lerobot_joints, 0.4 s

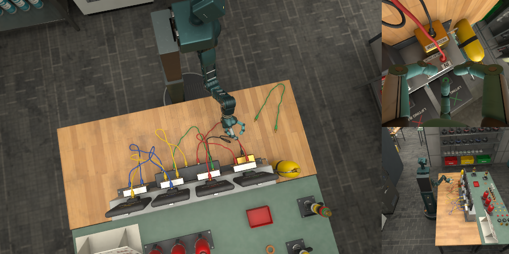R joints 78 17 124 -13 -109 -36, 185 -504 196, 34 -85 -40, 57 -15 81, 35, tips 0 -26 136, 23 13 137, -22 13 137. Torso joints 623. Base. Camera -122 -563 1482, 3 14 -99, 98 -22 0
{"j1.pos": 78.1, "j2.pos": 17.2, "j3.pos": 124.3, "j4.pos": -13.3, "j5.pos": -108.8, "j6.pos": -35.7, "grip.pos": 24, "thumb_x.pos": 0.0, "thumb_y.pos": -25.8, "thumb_z.pos": 136.4, "index_x.pos": 22.9, "index_y.pos": 13.2, "index_z.pos": 136.6, "middle_x.pos": -22.4, "middle_y.pos": 12.9, "middle_z.pos": 136.5, "t1.pos": 623.3, "forward.pos": 0.0, "left.pos": 0.0, "turn_left.pos": 0.0}

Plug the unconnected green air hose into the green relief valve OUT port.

{"j1.pos": 64.1, "j2.pos": 18.2, "j3.pos": 118.9, "j4.pos": -33.8, "j5.pos": -109.0, "j6.pos": -52.4, "grip.pos": 24, "thumb_x.pos": 0.0, "thumb_y.pos": -26.2, "thumb_z.pos": 136.5, "index_x.pos": 22.8, "index_y.pos": 13.0, "index_z.pos": 136.7, "middle_x.pos": -22.0, "middle_y.pos": 13.3, "middle_z.pos": 136.6, "t1.pos": 623.3, "forward.pos": 0.0, "left.pos": 0.0, "turn_left.pos": 0.0}
